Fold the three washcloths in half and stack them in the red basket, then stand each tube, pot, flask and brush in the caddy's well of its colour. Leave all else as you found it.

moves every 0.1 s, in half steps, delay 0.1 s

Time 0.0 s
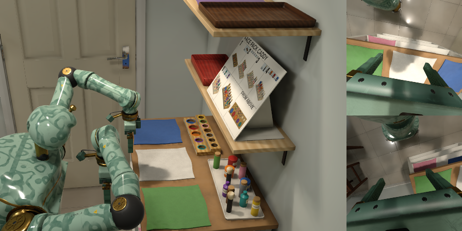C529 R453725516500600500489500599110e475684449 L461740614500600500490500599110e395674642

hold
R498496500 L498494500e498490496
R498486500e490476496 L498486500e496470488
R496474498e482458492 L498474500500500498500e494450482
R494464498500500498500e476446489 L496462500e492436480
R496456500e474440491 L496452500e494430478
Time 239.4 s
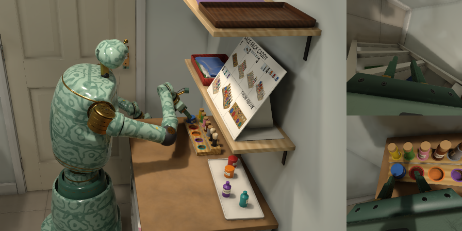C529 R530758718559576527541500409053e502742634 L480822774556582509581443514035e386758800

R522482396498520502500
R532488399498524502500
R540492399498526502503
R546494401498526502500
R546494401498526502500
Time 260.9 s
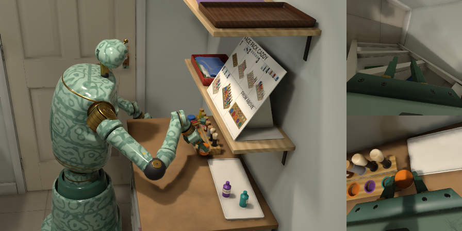C529 R547765655563577512518500402044e491748586 L480822774556582509581443514035e386758799

R476496592500490500500e528512573
R484496592500488500500e526506575
R488498592502488500500
R492498586502490500500
R494496580500492500500
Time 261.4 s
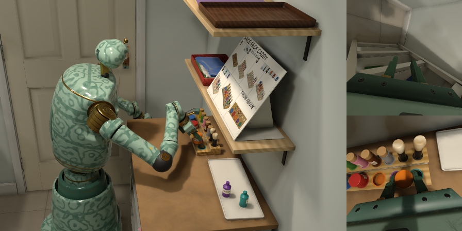C529 R543765679562577518528500404044e498750605 L480822774556582509581443513035e386758799

R497498570500494500500
R499500560
R501502550
R503502542
R503502532
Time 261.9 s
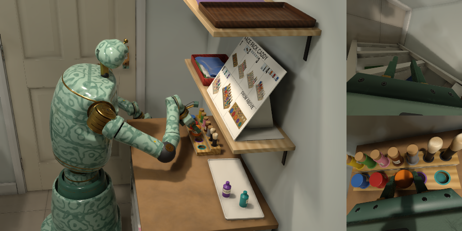C529 R543766696561577520531500405044e500749619 L480822774556582509581443514035e386758799

R502500522
R500498510
hold
hold
R500500500
hold
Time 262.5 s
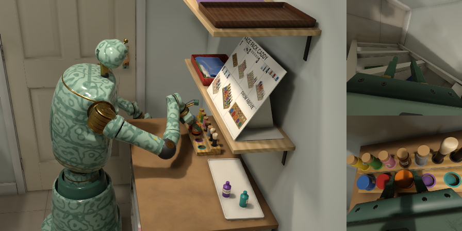C529 R543766700561577520531500405044e500748622 L480822774556582509581443514035e386758799

R498500500
R496500500
R496506500
R498512500
R500512498
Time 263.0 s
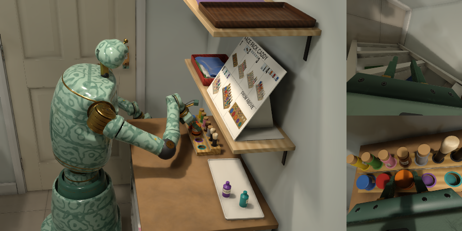C529 R543767700561577520531500405044e500749622 L480822774556582509581443514035e386758799

R500510500
R498508500
R498506500
R498504500
R500502500
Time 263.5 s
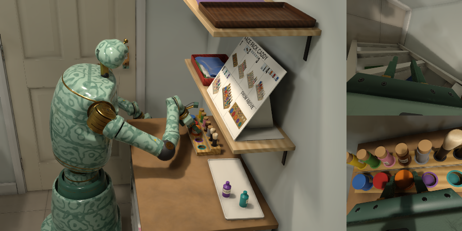C529 R543770700561577520531500405044e499750621 L480822774556582509581443514035e386758799

hold
hold
hold
R498502500
R498508500
R498510498
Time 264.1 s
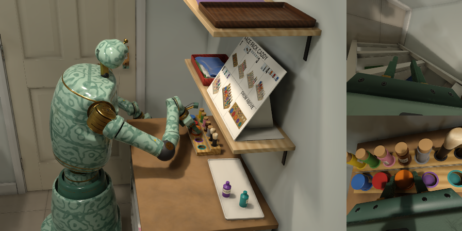C529 R543771700561577520531500405044e499751621 L480822774556582509581443514035e386758799

R500506498
R500502500
hold
hold
R500502500500500500510
R500502500500500500506
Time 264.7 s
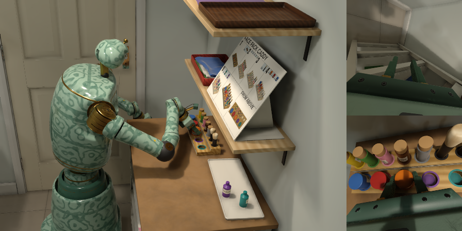C529 R543772700561577520531500405045e499751621 L480822774556582509581443513035e386758799

hold
hold
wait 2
R492488498
R482478494
R476468489
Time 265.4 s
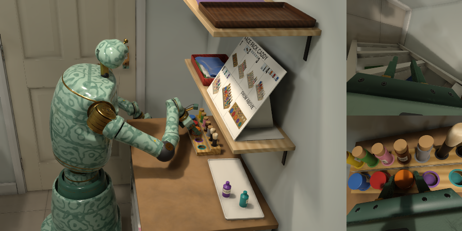C529 R542771700561577520531500405050e499751621 L480822774556582509581443514035e386758799

R474466483e500498494
R485464466e500498478
R495466446500502500500
R510474426500504500500
R518482414500508500500
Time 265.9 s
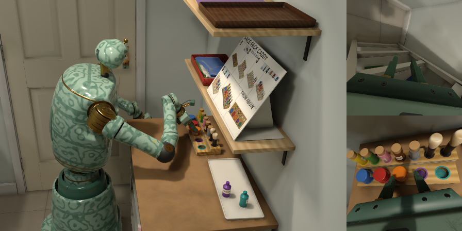C529 R538762691562576520531500405050e499749612 L480822774556582509581443514035e386758799

R522488404500510500500
R522492402500510500500
R522494400498512500500
R522496400498514500500
R522498400500514500500e468496427
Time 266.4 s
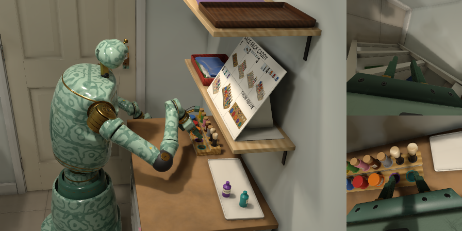C529 R544759666563576514522500402050e495747591 L480822774556582509581443513035e386758799

R522498398500516498497
R520500398498516498500
R520500400498516498500
R522500400500516500500
R522498400500516500500
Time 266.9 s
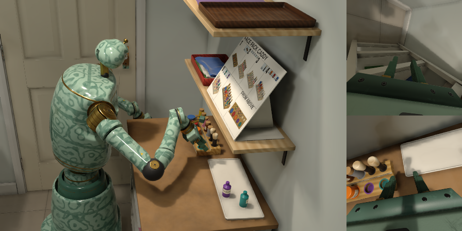C529 R549759639565575505508500400047e484743573 L480822774556582509581443514035e386758799

R522500400500518498500
R520500398500518498500
R520502398500516498500
R520502400498514500500
R520502404498512500500
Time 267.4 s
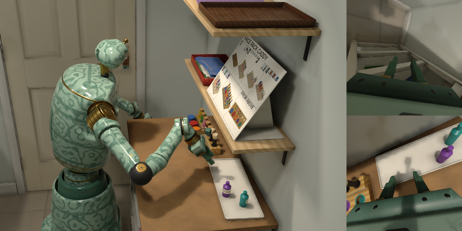C529 R555760613566575496493501400047e473737560 L480822774556582509581443513035e386758799

R520502408500510498500
R518508416500508498500
R516510426
R511514438498504500500
R509512448
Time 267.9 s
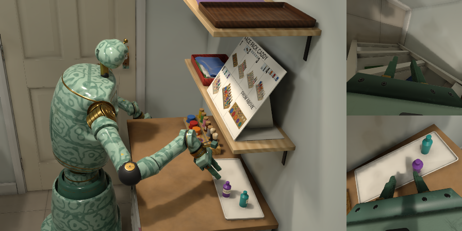C529 R560762590566575491486500401047e465732554 L480822774556582509581443513035e386758799

R507510460
R507508470
R502504482
R500500494
hold
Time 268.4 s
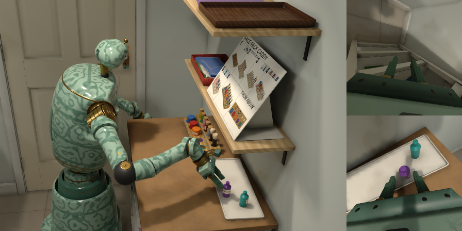C529 R561764582566574490485500401047e463730552 L480822774556582509581443513035e386758799

hold
R508512498
R518522496
R526530497
R528530497
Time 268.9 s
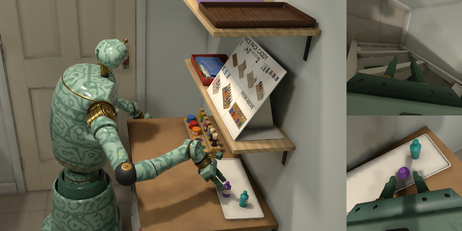C529 R565768582566575490485500401047e465733554 L480822774556582509581443514035e386758799

R522526496
R516518496
R508508500
hold
hold
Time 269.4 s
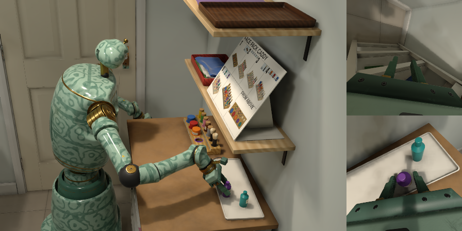C529 R569772581566574490485500401047e467736556 L480822774556582509581443513035e386758799

R498498500500502500460
R498500500500502500460
R500500500500500500460
hold
hold
R498498500500500500467
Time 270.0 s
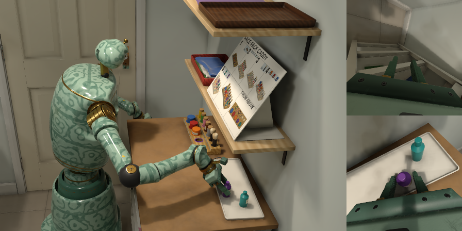C529 R569773581566575489484500401033e467737556 L480822774556582509581443513035e386758799

hold
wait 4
R500490500
R500484502
R498480510502498498500
R496482522500496500500
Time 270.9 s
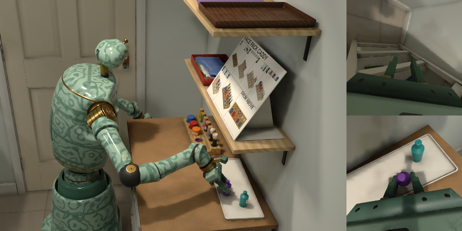C529 R568770582566574490485500401033e467736556 L480822774556582509581443513035e386758799

R493488536500494500500
R493494550500492500500
R491496562500490500500
R488496572500490500500
R486496582502488500500
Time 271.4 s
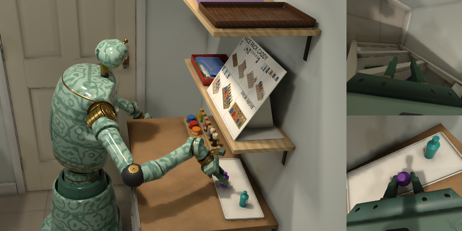C529 R567768596567574495492500400033e471738559 L480822774556582509581443513035e386758799

R486496586502488500500
R484494590500486500500e525528531
R480494592500486500500
R476494592500486500500
R474494589500486500500
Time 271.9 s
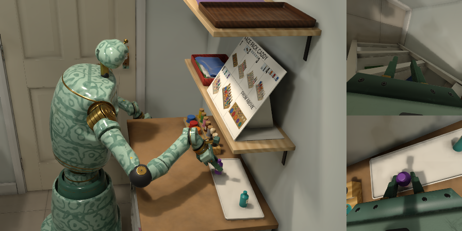C529 R562767620567574503504500400033e477744567 L480822774556582509581443514035e386758799

R472492589500486500500
R472494589500486500500
R470494589500486500500
R468494589502484500500
R466494587502484500500
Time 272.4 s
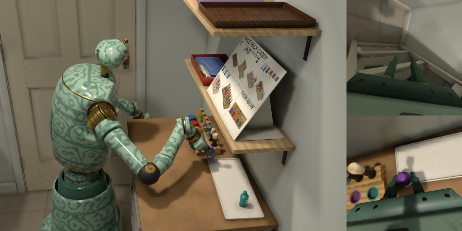C529 R555766643566574512517500402033e485748577 L480822774556582509581443513035e386758799

R464496587500484500500
R464494585500484500500
R466494585500486500500e523518559
R472496579502490500500
R480498576502494500500
